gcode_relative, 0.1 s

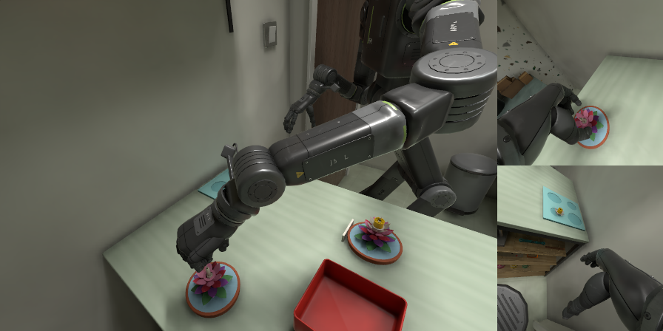R 294 -30 92, 0 0 -100, 91 42 0, 96, tips 15 -12 123, 21 106 124, 4 106 125, -13 107 122, -28 104 102. L 514 623 113, 9 -17 -98, -90 -44 -1, 32, tips 15 -15 124, 15 -79 125, 6 -43 74, -10 -40 65, -21 -39 59. Base. Camera 350 896 492, 17 -83 -53, -99 -14 -10

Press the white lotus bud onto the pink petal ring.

T1 G91 G1 X-0.6 Y-0.3 Z0.2
T2 G91 G1 X-3.3 Y-22.4 Z0.6 A0.2 B0.1 C-0.2 S31.7
